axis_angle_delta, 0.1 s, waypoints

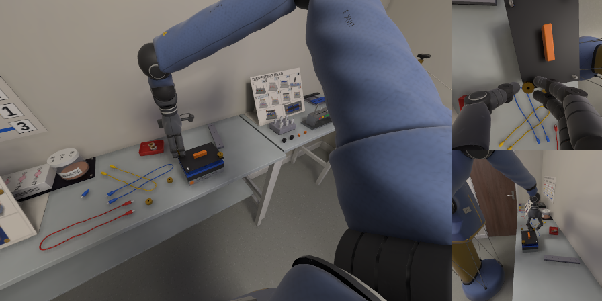R 709 -63 122, 0 -1 -100, -99 14 0, 25, tips 0 -24 177, 15 23 178, -15 24 178. Base. Camera 134 -37 592, 69 -29 -66, -39 -92 0

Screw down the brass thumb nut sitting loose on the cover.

position: 0.0 0.1 0.1; rotation: 0.00 0.00 1.00 45.4; gripper: 2.5; thumb: 0.0 0.1 0.0; index: 0.0 -0.1 0.0; middle: 0.0 -0.1 0.0
base: 0.0 0.0 0.0
